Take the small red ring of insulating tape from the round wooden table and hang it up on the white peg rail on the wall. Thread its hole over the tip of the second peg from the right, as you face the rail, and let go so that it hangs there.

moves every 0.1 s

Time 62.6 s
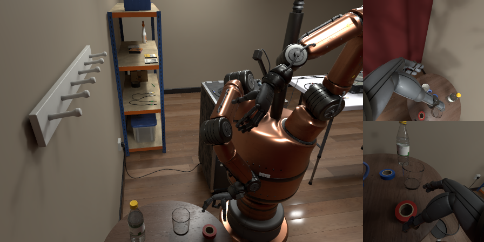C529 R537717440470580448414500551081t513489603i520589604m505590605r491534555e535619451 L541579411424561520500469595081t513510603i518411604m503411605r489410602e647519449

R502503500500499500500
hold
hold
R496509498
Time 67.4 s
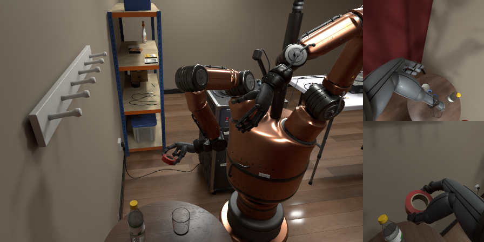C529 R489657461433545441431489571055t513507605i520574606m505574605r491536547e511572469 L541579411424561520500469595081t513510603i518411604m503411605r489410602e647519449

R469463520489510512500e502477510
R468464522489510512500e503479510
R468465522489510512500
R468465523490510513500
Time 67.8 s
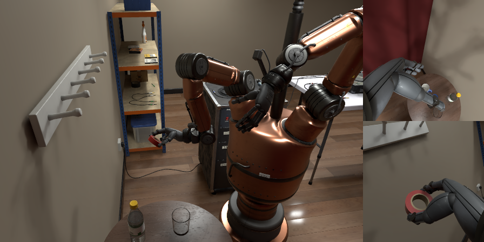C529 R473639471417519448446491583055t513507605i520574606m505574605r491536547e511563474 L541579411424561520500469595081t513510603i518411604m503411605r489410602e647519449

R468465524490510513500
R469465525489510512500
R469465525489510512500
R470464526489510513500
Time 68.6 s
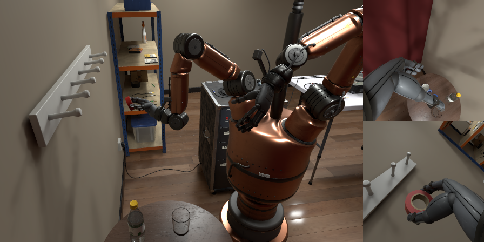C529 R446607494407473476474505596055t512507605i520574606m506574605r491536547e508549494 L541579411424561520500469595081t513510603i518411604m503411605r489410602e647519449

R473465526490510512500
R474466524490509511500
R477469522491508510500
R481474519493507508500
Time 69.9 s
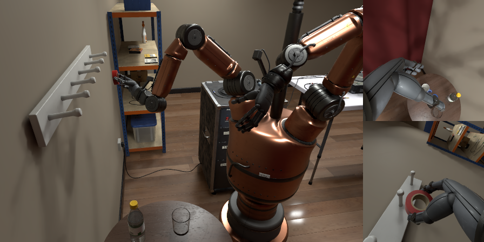C529 R432586509412453497487518597055t512507605i519574606m506574605r491537547e510541506 L541579411424561520500469595081t513510603i518411604m503411605r489410602e647519449

R495476517500499499500
R494472519500498499500
R491473518500498499500
R488477516
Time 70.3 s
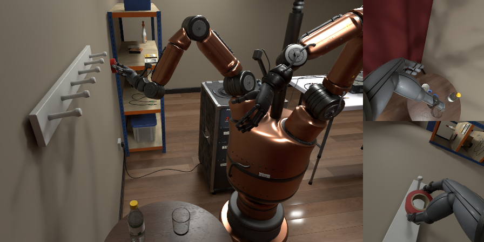C529 R428574518411454495485519597055t512507605i519574606m506574605r491537547e515535514 L541579411424561520500469595081t513510603i518411604m503411605r489410602e647519449

R485484509t502519498i500495500
R482492503
R482497500
R483500498
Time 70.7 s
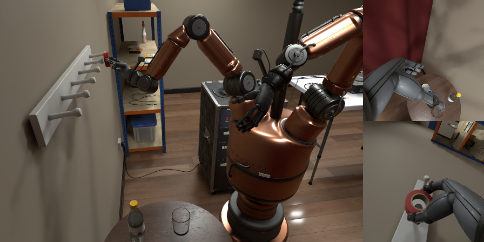C529 R421570520411454495485519597055t513507605i520574606m506574605r491537547e515535515 L541579411424561520500469595081t513510603i518411604m503411605r489410602e647519449

R483502497
R483502497
R483502498
R484502498
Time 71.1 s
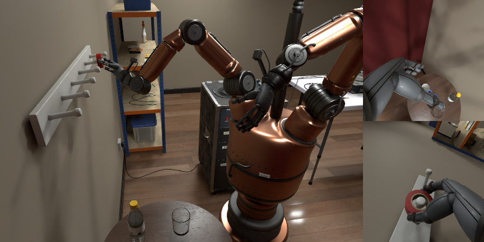C529 R413571519411454495485519597055t513507605i520574606m506574605r491537547e511539512 L541579411424561520500469595081t513510603i518411604m503411605r489410602e647519449

R485503498
R487504498
R491506498
R494507499
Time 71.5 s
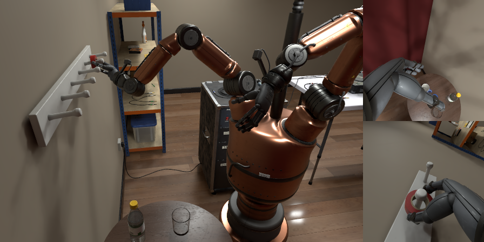C529 R408572518411454495485519597055t513507605i520574606m506574605r491537547e508543510 L541579411424561520500469595081t513510603i518411604m503411605r489410602e647519449

R497505500
hold
hold
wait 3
R501499499
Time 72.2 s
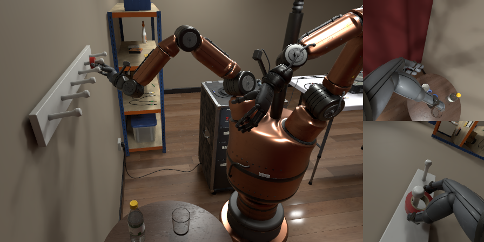C529 R407574518411454495485519597055t513507605i520574606m506574605r491537547e507544509 L541579411424561520500469595081t513510603i518411604m503411605r489410602e647519449

hold
hold
hold
Rt500510499i500498500m500493499
R500500501t499500500i500499500m500499500
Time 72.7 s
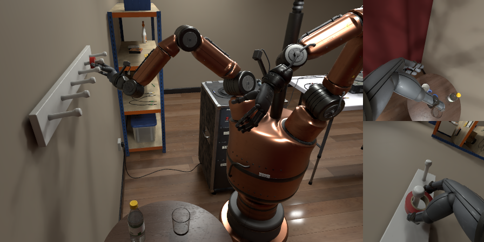C529 R407574517411454495485519597055t513507605i520574606m506574605r491537547e507544509 L541579411424561520500469595081t513510603i518411604m503411605r489410602e647519449

Rt500498500i500502500m500502500
Rt500496500i500504500m500504500
Ri500505500m500504500
Rt500496500i500502500m500504500
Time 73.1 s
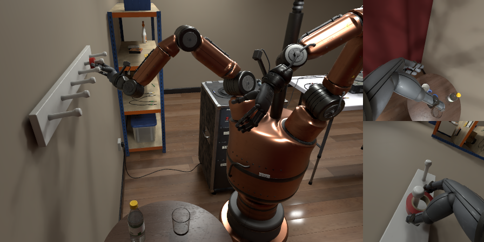C529 R407574518411454495485519597063t513503605i520578606m506578605r491537547e507544509 L541579411424561520500469595081t513510603i518411604m503411605r489410602e647519449

Rt500496500r500499504
Ri500500499
Rt500493499i500506499m499506500r500499504
R501499500i500507499r500499504
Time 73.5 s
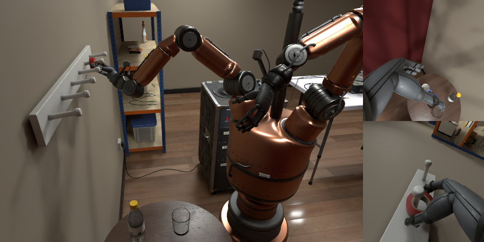C529 R407574518411454495485519597070t513498605i520580606m506581605r491535551e507544509 L541579411424561520500469595081t513510603i518411604m503411605r489410602e647519449

R507499501t500492499i500507500m499508500r500499504
R516499502t500494499i500506499r500499503
R526500504
R534502505500500499500
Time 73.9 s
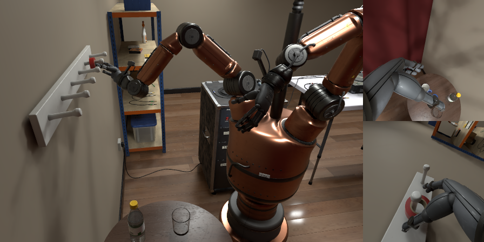C529 R413574518411454495485519597081t513490603i520589604m505589605r492534555e510541511 L541579411424561520500469595081t513510603i518411604m503411605r489410602e647519449

R540503505501500496500
R544504505501500492500
R545505505500500489500
R540506505500500490500
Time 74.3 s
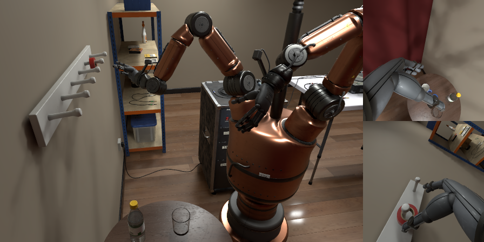C529 R429576520408462494486519597081t513489603i520590604m505589605r492534555e519531518 L541579411424561520500469595081t513510603i518411604m503411605r489410602e647519449

R528505504501500493500
R512502501
R502500499500500499500
R499500500
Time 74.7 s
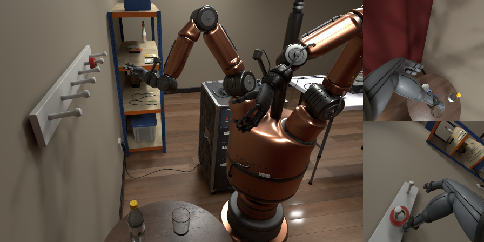C529 R439578521405471494488519597081t513489603i520590604m505589605r492534555e524528522 L541579411424561520500469595081t513510603i518411604m503411605r489410602e647519449

hold
hold
hold
hold
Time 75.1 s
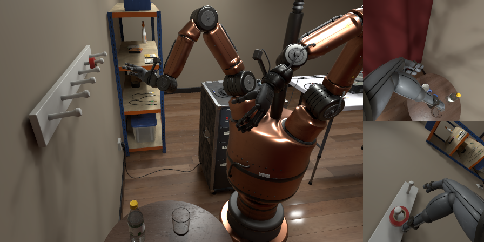C529 R439578522405471494488520597081t513489603i520590604m505589605r492534555e524528522 L541579411424561520500469595081t513510603i518411604m503411605r489410602e647519449

hold
hold
hold
hold
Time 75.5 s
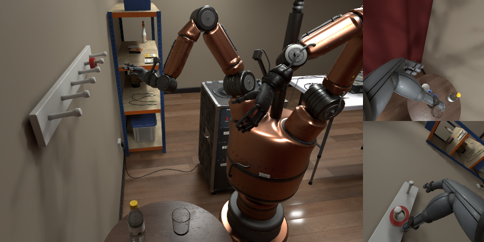C529 R439578522405471494488520597081t513489603i520590604m505589605r492534555e524528522 L541579411424561520500469595081t513510603i518411604m503411605r489410602e647519449

hold
hold
hold
hold
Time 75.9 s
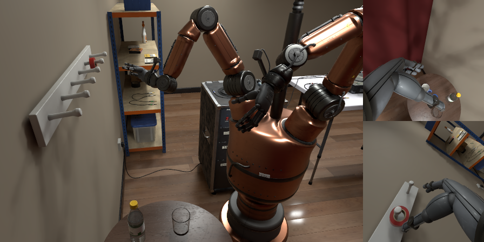C529 R439578522405471494488520597081t513489603i520590604m505589605r492534555e524528522 L541579411424561520500469595081t513510603i518411604m503411605r489410602e647519449

done
